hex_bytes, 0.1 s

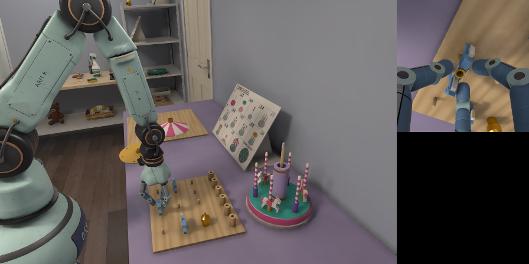R -160 560 675, 0 100 0, 98 0 22, 26, tips 0 -21 146, 18 11 147, -18 11 146. Base. Camera 616, -2 42 91, 100 5 0

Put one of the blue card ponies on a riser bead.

800800800800800800CF6800800800800800800800800800800800800
